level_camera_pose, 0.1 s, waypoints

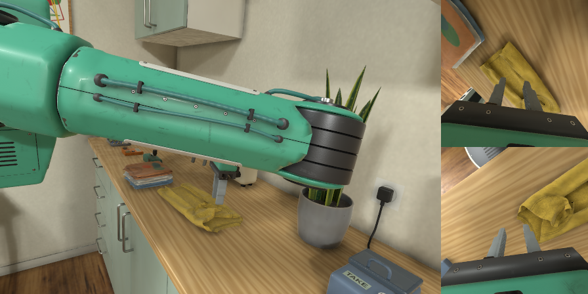R 18 315 673, -6 100 -4, -24 3 97, 34. L -58 307 961, -18 97 -15, 97 15 -18, 34. Camera 436, 2 25 97, 100 -8 0
R505579418494600496476503597034 L486577490482597485597515482034

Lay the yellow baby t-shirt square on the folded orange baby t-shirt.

R502579414497600498466501594034 L490576489484598487595512471034
